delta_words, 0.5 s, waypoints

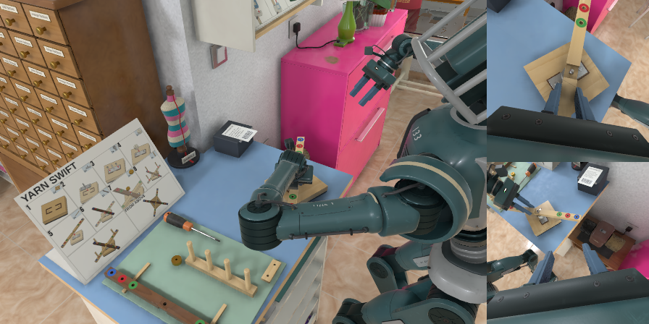R 346 671 1119, -62 77 -16, -24 0 97, 55. L 115 833 894, 11 84 54, 98 -1 -19, 25. Base. Camera 909, -4 64 77, 100 6 0

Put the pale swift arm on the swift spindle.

R right 0 L down 6 tipaway 0 close 25 B500500500
